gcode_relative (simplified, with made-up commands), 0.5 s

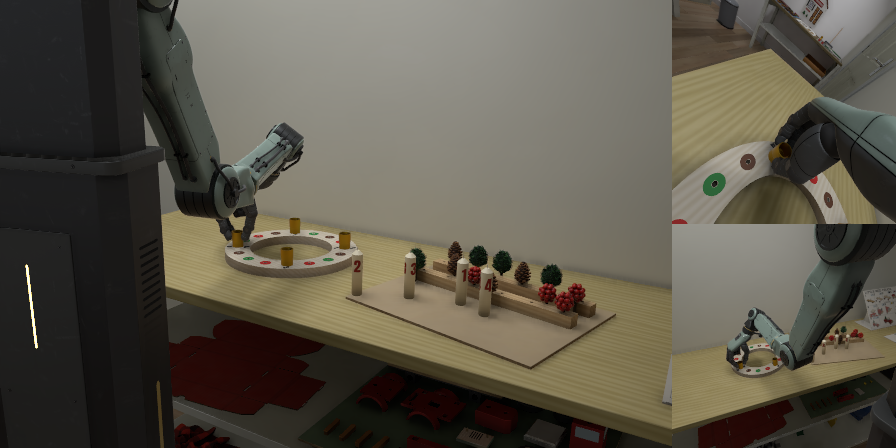R 619 81 56, 0 0 -100, 22 98 0, 21, tips 19 37 148, 31 76 150, 8 77 149, -13 49 76. Base. Camera -813 -559 506, 93 26 -26, 27 -96 1

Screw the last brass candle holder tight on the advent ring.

G91 G1 X-0.9 Y0.6 Z0.2 A-0.3 B0.1 C-40.5 S5.8
M100 (thumb) 0.6 1.3 -0.6
M100 (ring) 0.0 1.3 -4.3
